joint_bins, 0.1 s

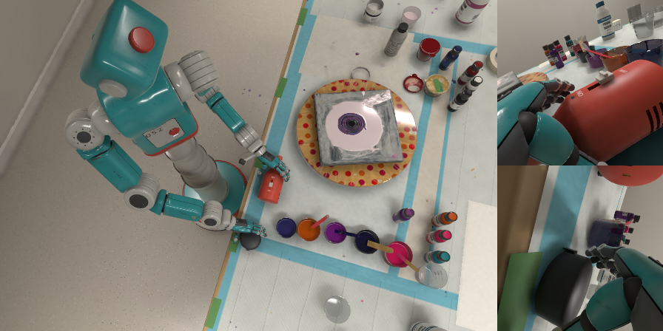R joints 40 1 -70 52 8 -21 -20, 398 64 19, 65 -12 -75, 18 98 -1, 63, tips 10 -17 77, 14 79 77, 3 79 77, -8 80 75, -19 77 61. L joints -28 1 13 108 0 -14 46, 270 221 41, 58 -23 -78, -67 -68 -30, 63, tips 10 16 77, 14 -79 76, 3 -79 77, -8 -80 75, -19 -77 61. Torso joints 438. Camera 533 88 1073, -31 8 -95, 47 88 -8

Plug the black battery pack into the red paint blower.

130 125 126 119 131 133 127 255 128 128 128 128 128 128 128 128 128 128 128 128 128 128 128 130 127 128 125 127 130 127 255 128 128 128 128 128 128 128 128 128 128 128 128 128 128 128 128
